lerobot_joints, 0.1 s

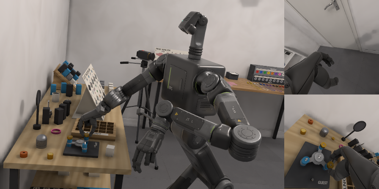R joints 43 23 -61 107 10 -110 90, 455 -117 66, 0 0 -100, 82 -58 0, 17, tips 9 31 123, 24 62 125, 6 64 125, -10 43 56, -22 41 51. L joints 33 69 -46 137 32 -98 92, 359 323 133, 0 0 -100, -81 -59 0, 45, tips 15 -17 124, 24 -77 126, 7 -76 126, -10 -40 66, -22 -39 60. Torso joints 332. Base. Camera 832 1214 690, -42 -87 -27, -91 40 14
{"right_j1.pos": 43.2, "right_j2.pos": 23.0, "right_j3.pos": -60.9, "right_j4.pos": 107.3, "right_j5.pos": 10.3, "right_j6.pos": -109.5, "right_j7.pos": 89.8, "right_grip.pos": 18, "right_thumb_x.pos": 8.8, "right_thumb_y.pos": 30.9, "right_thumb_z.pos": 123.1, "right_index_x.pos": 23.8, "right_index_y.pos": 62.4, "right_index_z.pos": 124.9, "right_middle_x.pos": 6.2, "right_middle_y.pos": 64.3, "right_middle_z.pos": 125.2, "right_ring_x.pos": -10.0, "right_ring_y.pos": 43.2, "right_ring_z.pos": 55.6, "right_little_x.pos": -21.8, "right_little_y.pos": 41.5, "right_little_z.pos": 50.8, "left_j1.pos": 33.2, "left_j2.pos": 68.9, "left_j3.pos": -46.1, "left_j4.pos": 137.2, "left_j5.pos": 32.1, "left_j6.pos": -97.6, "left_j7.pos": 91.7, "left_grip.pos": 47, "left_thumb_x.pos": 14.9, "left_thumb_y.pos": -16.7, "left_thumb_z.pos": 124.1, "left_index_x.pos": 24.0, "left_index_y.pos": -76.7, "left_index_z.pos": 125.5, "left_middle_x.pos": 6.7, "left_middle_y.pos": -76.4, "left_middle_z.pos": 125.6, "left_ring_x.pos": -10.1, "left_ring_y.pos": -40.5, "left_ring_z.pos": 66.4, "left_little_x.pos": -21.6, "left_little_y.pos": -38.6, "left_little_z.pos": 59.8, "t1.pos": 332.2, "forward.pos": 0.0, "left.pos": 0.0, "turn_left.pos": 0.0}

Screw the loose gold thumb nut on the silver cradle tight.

{"right_j1.pos": 44.1, "right_j2.pos": 25.4, "right_j3.pos": -62.4, "right_j4.pos": 109.1, "right_j5.pos": 12.4, "right_j6.pos": -105.7, "right_j7.pos": 86.7, "right_grip.pos": 20, "right_thumb_x.pos": 8.8, "right_thumb_y.pos": 29.9, "right_thumb_z.pos": 123.1, "right_index_x.pos": 23.7, "right_index_y.pos": 63.1, "right_index_z.pos": 124.8, "right_middle_x.pos": 6.6, "right_middle_y.pos": 65.0, "right_middle_z.pos": 125.0, "right_ring_x.pos": -10.1, "right_ring_y.pos": 43.5, "right_ring_z.pos": 55.4, "right_little_x.pos": -21.4, "right_little_y.pos": 41.5, "right_little_z.pos": 50.8, "left_j1.pos": 33.3, "left_j2.pos": 69.0, "left_j3.pos": -46.0, "left_j4.pos": 137.3, "left_j5.pos": 32.3, "left_j6.pos": -97.7, "left_j7.pos": 91.7, "left_grip.pos": 47, "left_thumb_x.pos": 15.0, "left_thumb_y.pos": -16.8, "left_thumb_z.pos": 124.1, "left_index_x.pos": 24.0, "left_index_y.pos": -76.2, "left_index_z.pos": 124.8, "left_middle_x.pos": 6.7, "left_middle_y.pos": -76.4, "left_middle_z.pos": 125.0, "left_ring_x.pos": -10.2, "left_ring_y.pos": -40.6, "left_ring_z.pos": 66.5, "left_little_x.pos": -21.3, "left_little_y.pos": -38.6, "left_little_z.pos": 59.8, "t1.pos": 331.5, "forward.pos": 0.0, "left.pos": 0.0, "turn_left.pos": 0.0}
